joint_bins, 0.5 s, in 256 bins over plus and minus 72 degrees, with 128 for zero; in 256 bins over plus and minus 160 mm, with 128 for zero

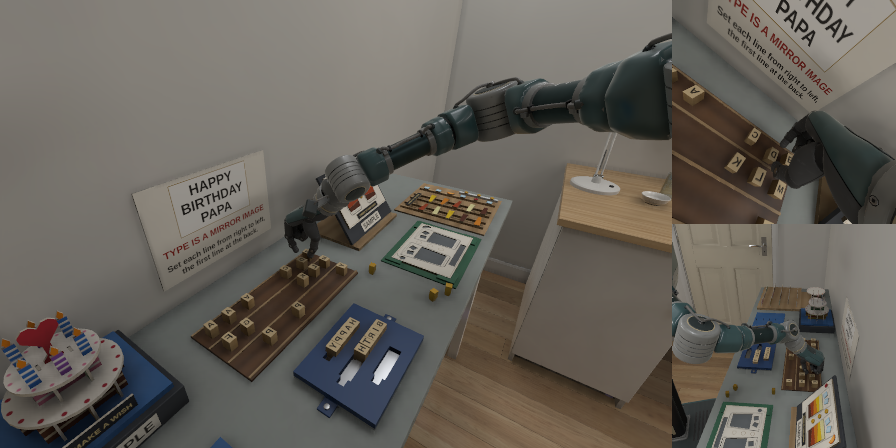R joints 63 61 -87 92 39 -49 67, 590 -320 854, 0 0 -100, 97 -25 0, 14, tips 15 26 124, 15 67 125, 7 44 74, -10 40 66, -21 39 59. Torso joints 751. Base. Camera 344 265 1284, 24 -84 -49, -96 -28 1

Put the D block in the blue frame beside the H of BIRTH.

126 126 128 124 127 131 128 37 128 128 129 128 129 128 128 128 128 128 128 129 128 128 128 128 128 128 128
